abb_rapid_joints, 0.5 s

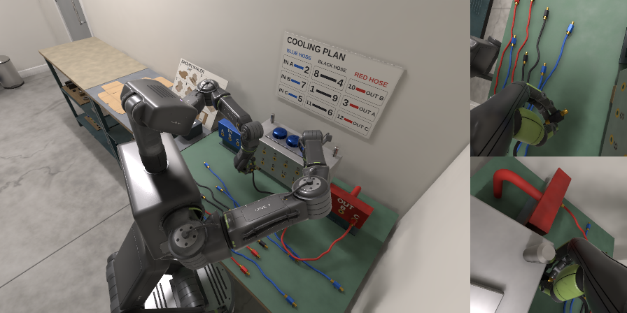R joints 103 11 -109 68 -83 94 -49, 553 -75 145, -12 32 -94, 17 -92 -34, 9, tips 14 32 125, 24 56 126, 1 54 126, -10 43 56, -22 42 50. L joints 98 31 -94 116 -80 91 64, 392 91 151, 50 -17 -85, 78 -33 53, 9, tips 15 -33 124, 24 -59 125, 7 -56 124, -10 -42 56, -22 -42 51. Torso joints 449. Base. Camera -1 -513 922, 33 63 -70, 90 -45 2
T_ROB_R: MoveAbsJ [102.8,11.4,-108.9,67.6,-83.0,93.6,-49.0], vmax, fine, tool0;
T_ROB_R: g_MoveTo 8.6;
T_ROB_R: Set_thumb [13.6,31.5,125.0];
T_ROB_R: Set_index [23.6,56.0,126.0];
T_ROB_R: Set_middle [1.5,54.1,125.6];
T_ROB_R: Set_ring [-10.3,43.1,56.0];
T_ROB_R: Set_little [-22.1,42.1,50.5];
T_ROB_L: MoveAbsJ [98.0,30.7,-93.8,115.9,-80.2,91.3,63.5], vmax, fine, tool0;
T_ROB_L: g_MoveTo 9.4;
T_ROB_L: Set_thumb [15.2,-33.4,123.9];
T_ROB_L: Set_index [24.2,-59.2,125.2];
T_ROB_L: Set_middle [7.0,-56.4,124.5];
T_ROB_L: Set_ring [-10.0,-42.3,55.9];
T_ROB_L: Set_little [-22.0,-42.2,50.9];
Set_torso [448.6];
Set_base [0.0,0.0,0.0];

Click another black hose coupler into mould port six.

T_ROB_R: MoveAbsJ [102.3,9.9,-108.9,64.2,-82.6,94.2,-49.0], vmax, fine, tool0;
T_ROB_R: g_MoveTo 0.0;
T_ROB_R: Set_thumb [18.5,65.5,111.0];
T_ROB_R: Set_index [20.2,39.1,118.7];
T_ROB_R: Set_middle [5.5,39.1,117.7];
T_ROB_R: Set_ring [-10.7,42.6,55.8];
T_ROB_R: Set_little [-21.7,42.1,50.3];
T_ROB_L: MoveAbsJ [97.9,30.7,-93.8,115.7,-80.2,91.2,63.3], vmax, fine, tool0;
T_ROB_L: g_MoveTo 0.0;
T_ROB_L: Set_thumb [18.6,-61.3,112.4];
T_ROB_L: Set_index [21.1,-44.1,119.3];
T_ROB_L: Set_middle [5.5,-43.7,118.1];
T_ROB_L: Set_ring [-10.5,-41.8,56.5];
T_ROB_L: Set_little [-21.7,-42.2,50.8];
